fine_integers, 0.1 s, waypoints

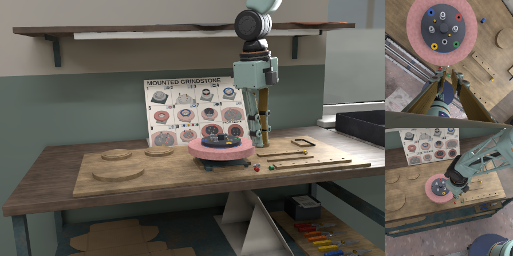R 491 293 112, 3 -9 -100, 55 -83 9, 19. Base. Camera -510 732 381, 95 -21 -21, -23 -97 -3
49054,29316,11186,29215,8703,9,1913,0,0,0

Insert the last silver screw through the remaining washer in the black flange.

48634,28902,9439,29559,8128,170,1913,-6,20,-3
